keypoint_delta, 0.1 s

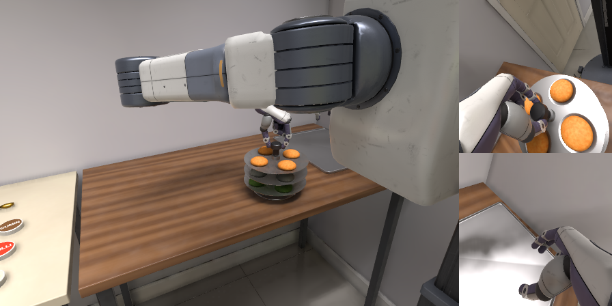R 368 329 1061, 0 100 0, 82 0 58, 66, tips 15 6 124, 24 87 126, 6 87 125, -10 40 66, -21 39 59. L 131 328 774, 1 100 2, -98 0 19, 15, tips 16 -26 124, 18 -67 125, 6 -45 62, -10 -43 56, -22 -42 51. Base. Camera 484, -1 42 91, 100 3 0

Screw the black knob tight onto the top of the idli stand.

R500500501496501497503501502t500500500i500500500m500501500r500500500l500500499 L500506499516500503481500493t505470489i502530488m500500500r500500500l500500500 B500500500
